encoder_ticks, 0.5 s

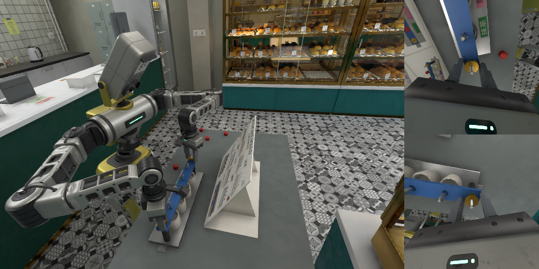R joints 91 55 -85 104 -88 95 10, 438 -250 965, 0 0 -100, 64 -77 0, 39. L joints 90 30 -83 119 -87 96 -10, 343 66 964, 0 0 -100, -99 16 0, 38. Torso joints 386. Base. Camera 783 -521 1529, -46 72 -52, 86 51 -6
3086,2675,1079,3235,1051,3134,2160,39,3069,2385,1103,3397,1060,3142,1933,38,386,0,0,2048

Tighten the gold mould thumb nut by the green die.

3064,2672,1097,3235,1038,3140,1449,39,3073,2386,1089,3401,1053,3130,2651,38,390,0,0,2048
